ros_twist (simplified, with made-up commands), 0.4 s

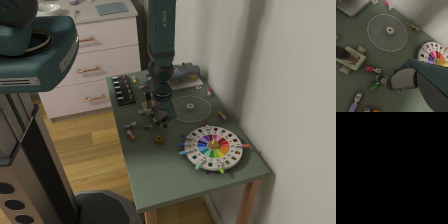R 362 80 838, -60 -2 -80, 80 3 -60, 0, tips 55 39 118, 21 48 122, 5 34 82. Base. Camera 393 -664 1517, 2 77 -64, 100 -4 -2

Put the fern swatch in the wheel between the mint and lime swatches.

twist: {linear: {x: -0.002, y: 0.002, z: -0.009}, angular: {x: 0.00, y: 0.01, z: 0.01}}
gripper: {position: 0.000}
thumb: {thumb_x: 0.000, thumb_y: 0.000, thumb_z: 0.000}
index: {index_x: 0.000, index_y: 0.000, index_z: 0.000}
middle: {middle_x: 0.000, middle_y: 0.000, middle_z: 0.000}
cmd_vel: {linear: {x: 0.000, y: 0.000}, angular: {z: 0.000}}
